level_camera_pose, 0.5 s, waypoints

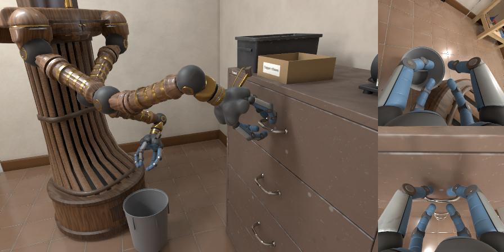R 223 300 753, 79 57 21, -21 57 -79, 53, tips 0 -39 181, 33 0 179, 0 34 179, -34 0 179. L -264 678 1173, -25 64 -73, -29 -77 -57, 55, tips 0 37 179, 37 0 179, 0 -37 179, -38 0 178. Camera 1130, -2 37 93, 100 4 0
R556575438579557521479557421053t500500500i500500500m500500500r500500500 L434670543475564427471423443055t500500500i500500500m500500500r500500500

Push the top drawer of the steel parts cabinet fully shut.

R536562432579557520479558421048t500504498 L433669543475564427471423443055t500499500
